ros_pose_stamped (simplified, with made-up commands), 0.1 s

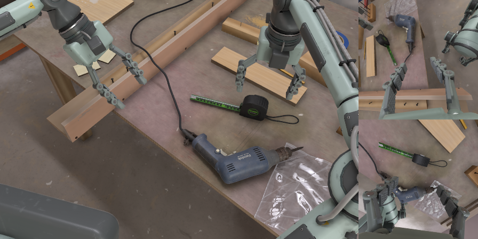R 533 -459 164, 0 0 -100, -28 -96 0, 102. L 547 -143 179, -23 -49 -84, -74 65 -18, 67. Camera 69 -222 715, 58 -5 -81, -8 -100 0
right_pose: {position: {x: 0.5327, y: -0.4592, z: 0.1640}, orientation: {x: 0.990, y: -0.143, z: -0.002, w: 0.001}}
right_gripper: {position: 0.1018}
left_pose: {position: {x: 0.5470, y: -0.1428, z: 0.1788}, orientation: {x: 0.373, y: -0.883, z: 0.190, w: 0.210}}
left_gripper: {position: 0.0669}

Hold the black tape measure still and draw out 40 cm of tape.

right_pose: {position: {x: 0.5593, y: -0.4652, z: 0.1360}, orientation: {x: 0.985, y: -0.173, z: -0.002, w: 0.001}}
right_gripper: {position: 0.0988}
left_pose: {position: {x: 0.5618, y: -0.1750, z: 0.1648}, orientation: {x: 0.439, y: -0.832, z: 0.228, w: 0.249}}
left_gripper: {position: 0.0580}
